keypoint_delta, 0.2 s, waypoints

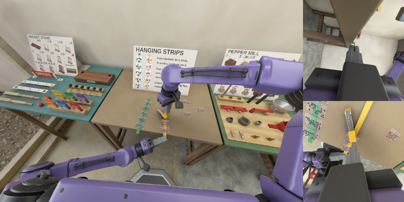R 81 435 305, 3 100 -6, 88 0 47, 0. L 67 545 191, 92 0 38, 0 -100 1, 2. Base. Camera 1307, 0 76 64, 100 0 0

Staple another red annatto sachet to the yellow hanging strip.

R499510501464500481535500519 L500500500500505500500496500 B500500500
